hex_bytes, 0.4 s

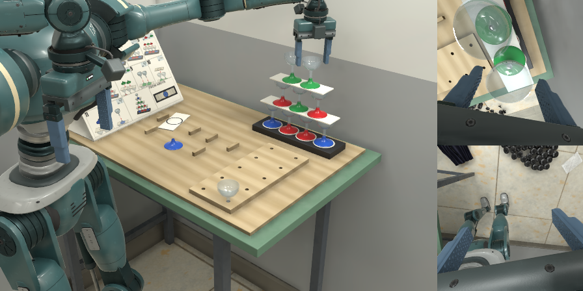R -219 391 756, 0 100 0, -37 0 -93, 110. L 266 522 1483, 0 100 0, 98 0 20, 74. Base. Camera 807, -1 48 88, 100 1 0

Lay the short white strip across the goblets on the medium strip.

8008008008008008000008077F570D80080080045E800800800
